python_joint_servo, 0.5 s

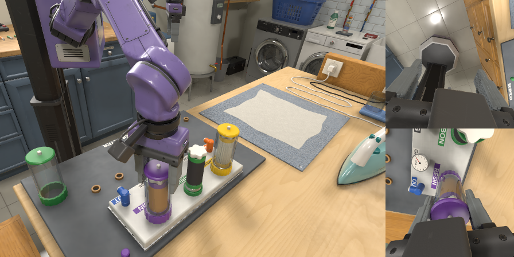R joints 148 45 -60 59 33 -81 -107, 283 -774 151, 0 0 -100, 84 -54 0, 55. L joints 126 5 77 87 95 101 -136, 417 -75 247, 0 0 -100, 0 -100 0, 94. Torso joints 751. Base. Camera 244 -1114 509, 23 79 -56, 97 -22 8
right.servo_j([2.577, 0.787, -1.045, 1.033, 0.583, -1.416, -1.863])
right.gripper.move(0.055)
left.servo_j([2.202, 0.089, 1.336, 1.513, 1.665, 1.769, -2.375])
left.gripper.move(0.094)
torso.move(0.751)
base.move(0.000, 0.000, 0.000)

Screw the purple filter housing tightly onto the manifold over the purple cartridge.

right.servo_j([2.478, 0.746, -1.109, 1.037, 0.758, -1.432, -1.083])
right.gripper.move(0.047)
